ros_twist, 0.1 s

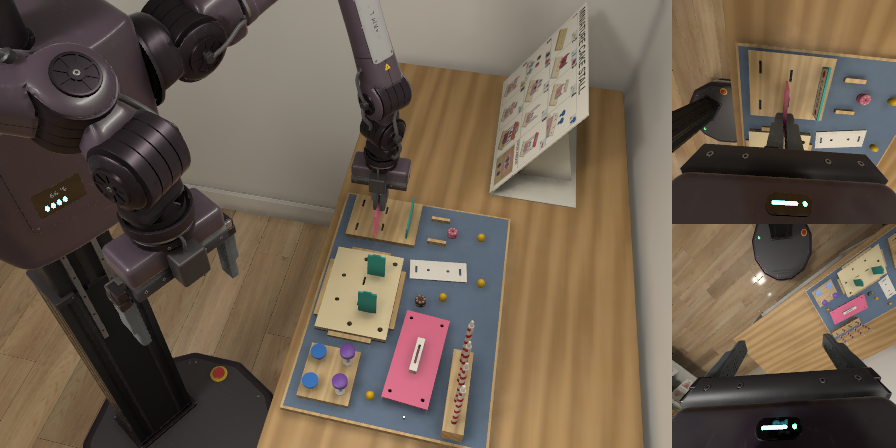R 376 -15 520, 0 0 -100, 0 100 0, 110. L 195 525 100, 0 0 -100, 86 51 0, 3. Base. Camera 783 -181 1114, -46 45 -76, 72 70 -2

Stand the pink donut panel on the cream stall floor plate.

right_twist: {linear: {x: 0.000, y: 0.000, z: 0.000}, angular: {x: 0.00, y: 0.00, z: 0.00}}
right_gripper: {position: 0.110}
left_twist: {linear: {x: 0.061, y: -0.189, z: 0.005}, angular: {x: 0.00, y: 0.00, z: 0.00}}
left_gripper: {position: 0.000}
cmd_vel: {linear: {x: 0.000, y: 0.000}, angular: {z: 0.00}}
